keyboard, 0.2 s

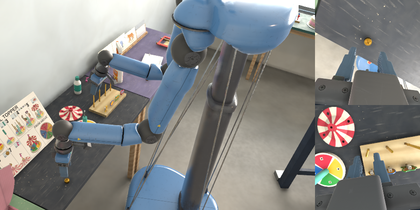R -208 1011 1340, -24 97 10, 39 0 92, 26. L -251 1049 845, -2 100 3, -1 -3 100, 46. Base. Camera 1141, 7 62 78, 99 -12 0

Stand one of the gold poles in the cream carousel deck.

R> a2 f6
